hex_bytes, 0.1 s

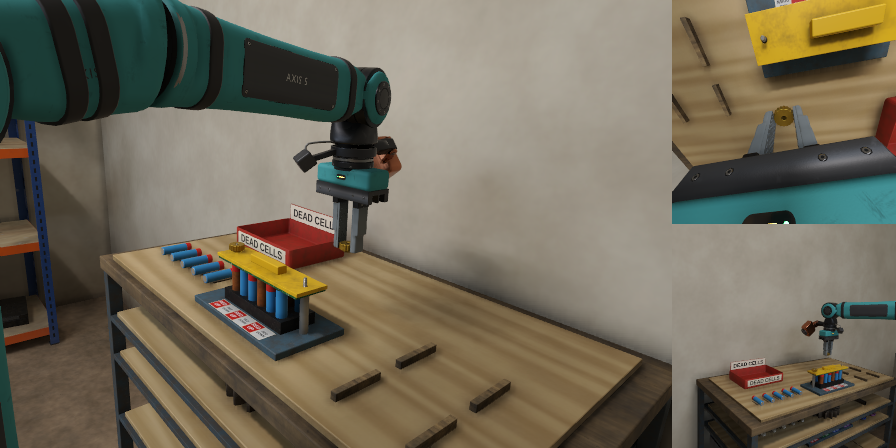R 30 227 735, 0 100 0, -71 0 71, 26. Base. Camera 377, 1 26 97, 100 -5 0

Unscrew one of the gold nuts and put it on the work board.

7C781E8E38008019EDD68800800800
